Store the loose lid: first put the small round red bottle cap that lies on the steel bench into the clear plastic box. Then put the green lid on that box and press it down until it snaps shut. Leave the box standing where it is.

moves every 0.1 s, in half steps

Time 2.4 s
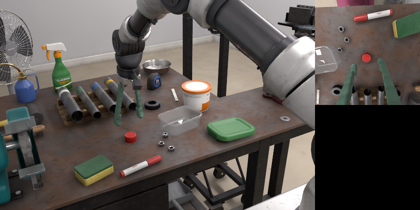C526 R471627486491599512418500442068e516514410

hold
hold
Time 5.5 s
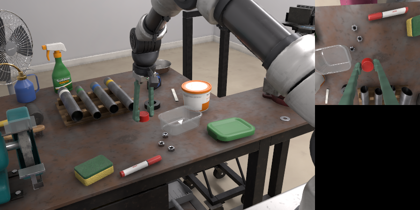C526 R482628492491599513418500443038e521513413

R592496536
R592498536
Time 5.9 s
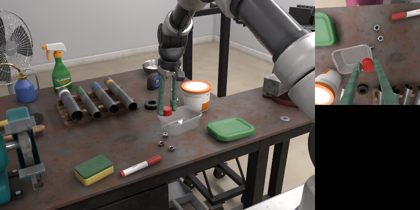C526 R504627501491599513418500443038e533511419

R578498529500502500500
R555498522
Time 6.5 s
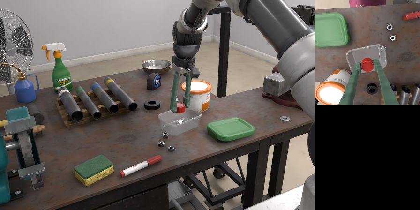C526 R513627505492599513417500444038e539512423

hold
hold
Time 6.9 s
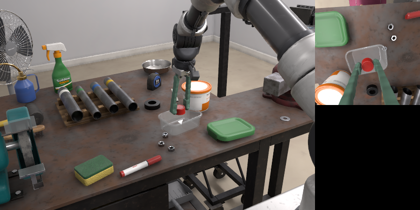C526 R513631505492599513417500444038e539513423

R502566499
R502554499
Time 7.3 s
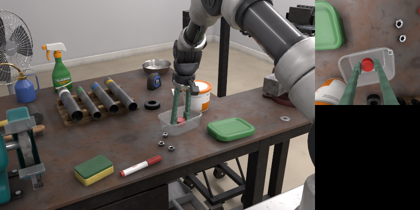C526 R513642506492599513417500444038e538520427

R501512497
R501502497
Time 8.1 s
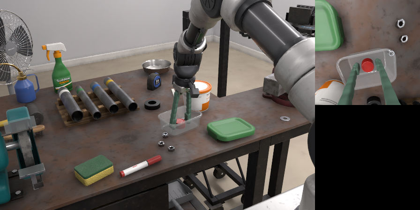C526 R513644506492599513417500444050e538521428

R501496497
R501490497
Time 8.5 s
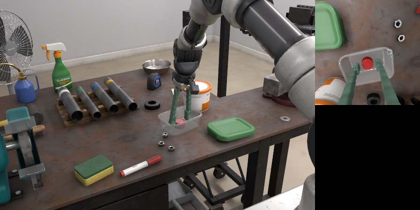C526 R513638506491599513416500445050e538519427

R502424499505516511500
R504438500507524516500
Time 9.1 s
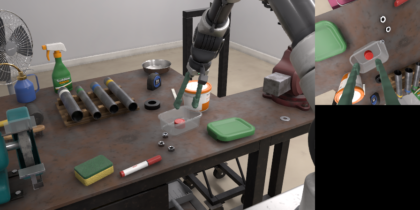C526 R520625505476593527405484472050e551504421

R552496484508530523500
R554496483508530523500
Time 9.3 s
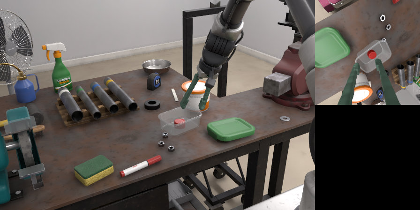C526 R525625503472590533404477482050e560501421

R554498483508530523500
R554500483508530523500
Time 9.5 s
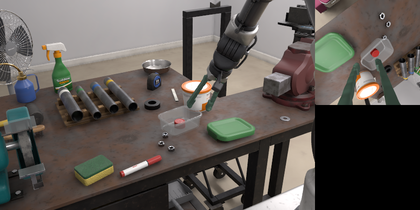C526 R531625502469587539405470492050e572499420

R554504483508530523500
R554504483508530523500
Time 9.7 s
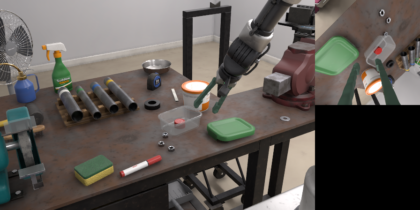C526 R537625501467583545407463502050e586500421

R554504483508528523500
R554506483508528523500
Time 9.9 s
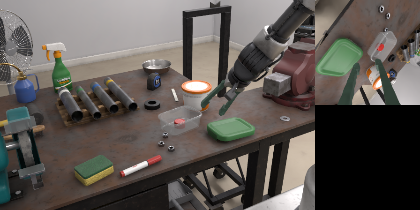C526 R542626499466579551411455511050e602505420

R550508485508526523500e612584508
R540506487506522519500e586578506
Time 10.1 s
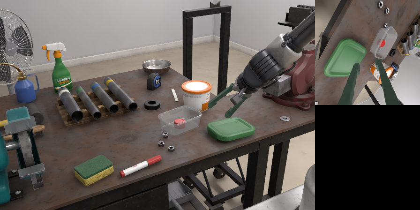C526 R546627498465576555415450516050e617513419

R525502491505514511500e537552510
hold
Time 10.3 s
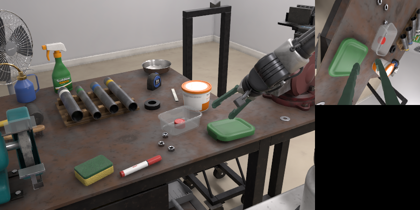C526 R550627498466573559419445520050e625518417

hold
hold
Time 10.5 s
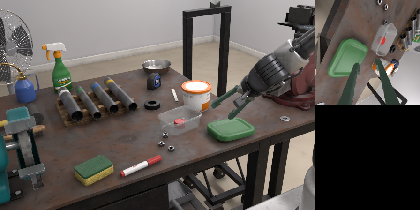C526 R549627498465573559419445520050e625518417

hold
hold
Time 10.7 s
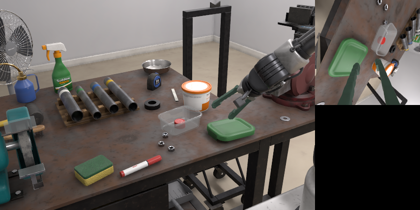C526 R549627498465573559419445520050e625518417

hold
hold
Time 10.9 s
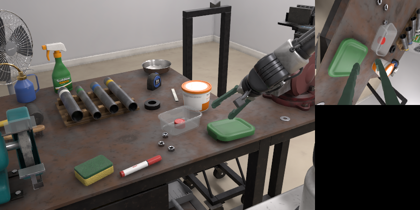C526 R549627498465573559419445520050e625518417

R503502497
hold
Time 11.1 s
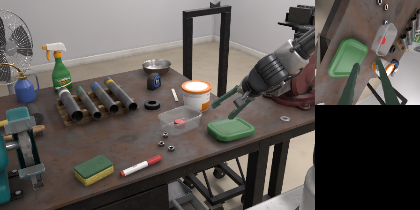C526 R549627498465573559419445520050e625518417

hold
hold
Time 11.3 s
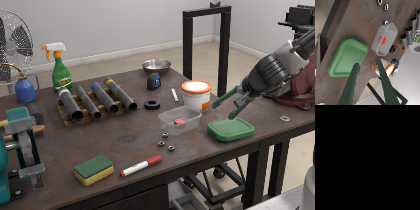C526 R549627498465573559419445520050e626518417

R504512498501508506500
R504526500503518512500
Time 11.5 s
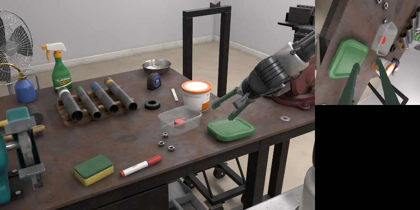C526 R550628498466572560420444522050e627521417

R506532499505522515500
R507528501506520515500
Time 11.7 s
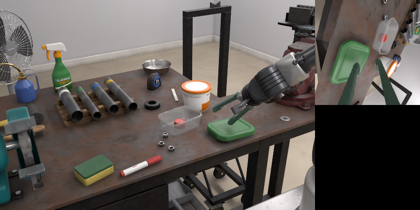C526 R550633498467569565427438528050e632529418

R506524499504512509500
R506522493502506504500
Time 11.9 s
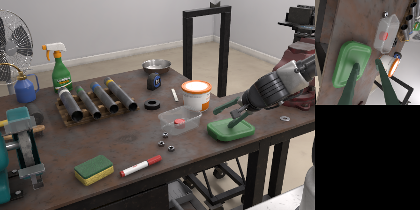C526 R551635498468567566429436530050e635536419

R511512475
R520510456
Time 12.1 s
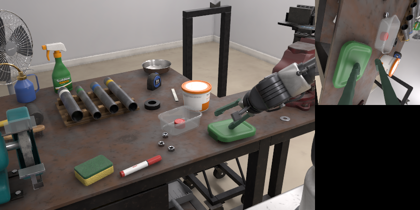C526 R552635496468567567429436530048e637538418

R528508444
R529506446499500503500e523524488
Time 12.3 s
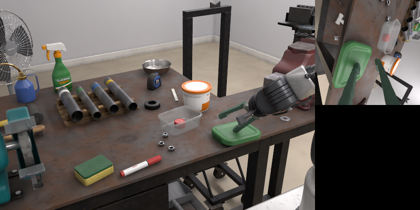C526 R555635490468566568430436530048e640538415

R521492463504502514500e537546480
R516476476509506525500e546566471
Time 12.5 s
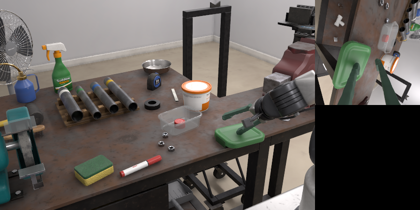C526 R556635488466564569432433530050e646542410

R518474472514508531500
R524480459517508534500
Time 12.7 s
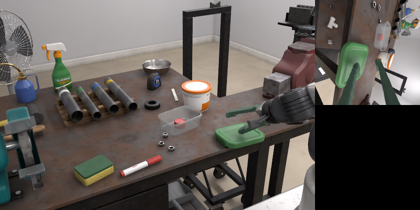C526 R559632484460555574444422528050e654550403

R529486450518508536500
R529488450518508536500
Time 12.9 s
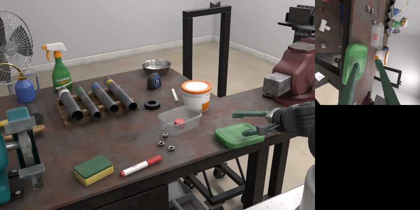C526 R561631480457547577452416525050e663565391

R529492450518510536500
R528496453517510534500
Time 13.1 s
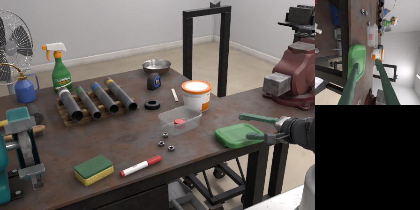C526 R565630474455534582468407520050e668580377

R524506461517508534500
R523518473517508534500e468648407
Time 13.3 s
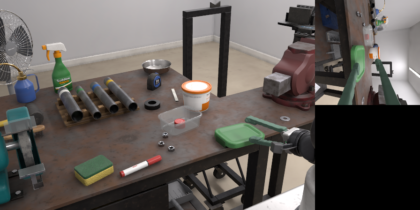C526 R567631470454523586480403515050e668596362

R515524485515508529500e458624438
R509526492512506523500e454600464
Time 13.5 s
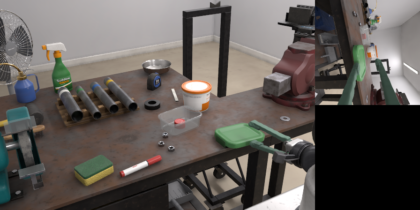C526 R568634469454513588491401510050e664610350

R509526496511506521500e468560497
R509536496509506520500e484524529
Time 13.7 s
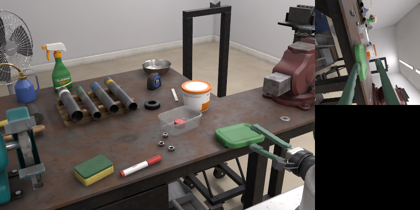C526 R569636469455508589497400507050e660618345

R509546496508504518500e494506551
R505536496506502515500e498500555
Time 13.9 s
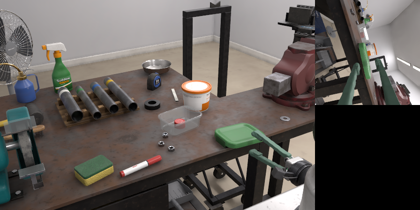C526 R570643468456501590505400504050e659619346

R502516495e498500546
Re497500538
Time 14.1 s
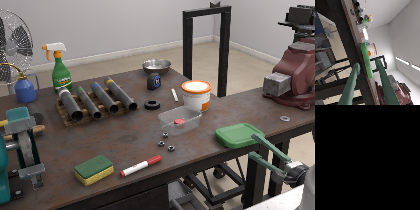C526 R570644468456500590507400503050e660618348

hold
hold
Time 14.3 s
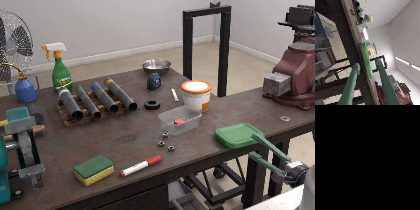C526 R570644468456500590507400503050e660618348

hold
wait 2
R505498498
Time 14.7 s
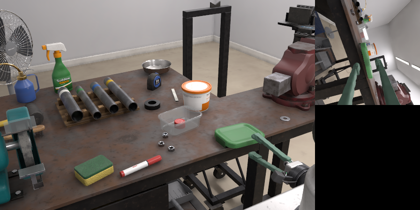C526 R570644468456500590506400503050e660618348

hold
hold
hold
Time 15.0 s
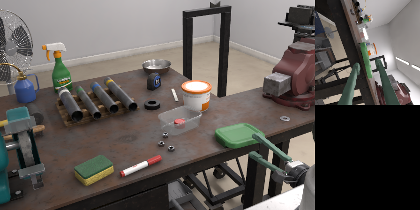C526 R570643468456500590507400503050e660618348

R498500510e499494562
R493502523502502499500e502484589
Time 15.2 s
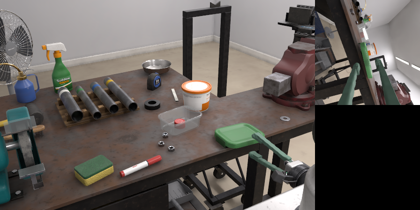C526 R570643469457500590507400503050e660617350

R490502528e499480598
R491500524e495480589
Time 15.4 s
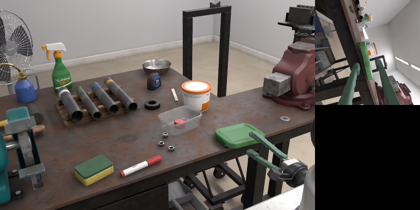C526 R568644472457500590506400503050e661614358

R497500512e492488567
hold
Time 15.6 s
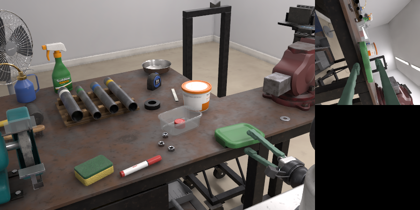C526 R568644474457499590506400502050e661612363

hold
hold
R502498499500500500462
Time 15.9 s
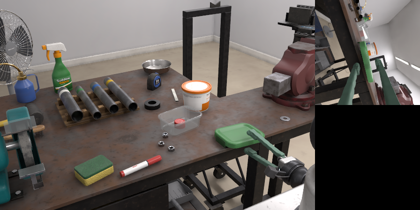C526 R568644474457500590506400502050e661612363

hold
hold
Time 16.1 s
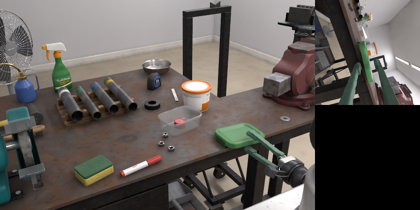C526 R568644475457500590506400503031e661612363

hold
hold
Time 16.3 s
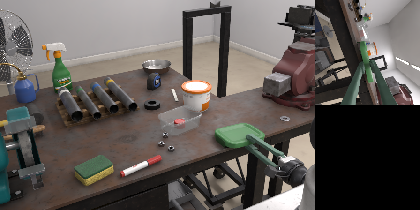C526 R568644475457500590506400502014e661612363

hold
R501490497e495492539
R499470498e503466557
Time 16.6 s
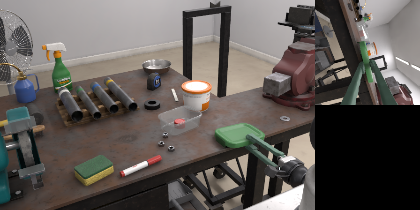C526 R568643475457500590506400502014e662611364

R499456503e508446573
R500452504e504438579
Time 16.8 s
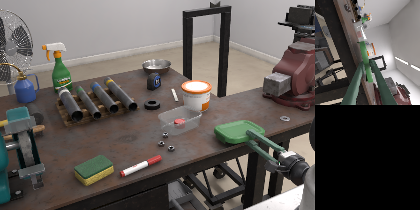C526 R567638475457500590506400503014e664604368

R499462503e499452568
R500480500
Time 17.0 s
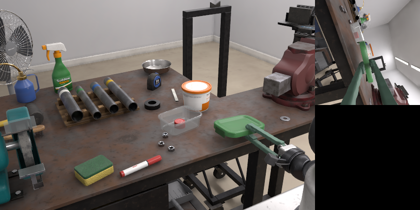C526 R567634476457500590506400503014e665598373

hold
hold
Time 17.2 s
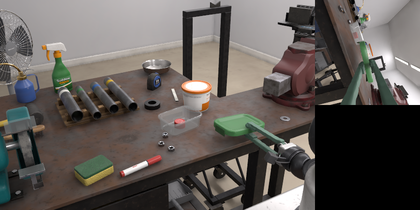C526 R567633476457500590506400503014e665597374

hold
hold
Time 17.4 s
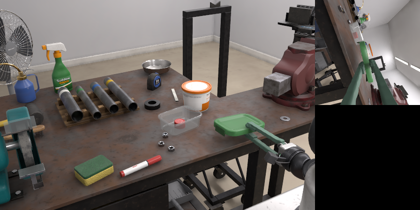C526 R567633476457500590506400502014e665598373

R479476507502498499500
R453458516504494498500
